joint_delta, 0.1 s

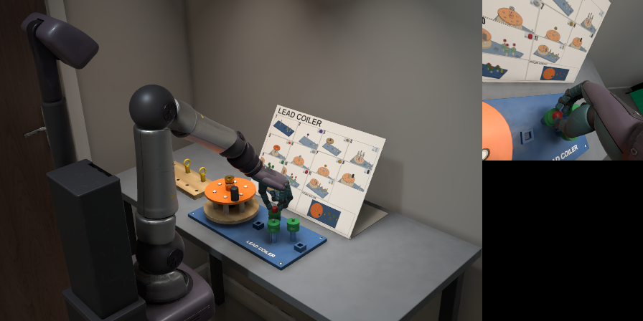R joints -6 5 9 120 -49 42 88, 464 20 899, 1 0 -100, 77 -64 0, 14, tips 15 32 124, 24 62 125, 7 62 125, -10 40 65, -21 39 57. Torso joints 543. Base. Camera -529 -981 1733, 59 68 -44, 74 -67 -5

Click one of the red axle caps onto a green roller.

R498506499505489493515486t500501500i500495500m500495500r500500501l501499503 B500500500
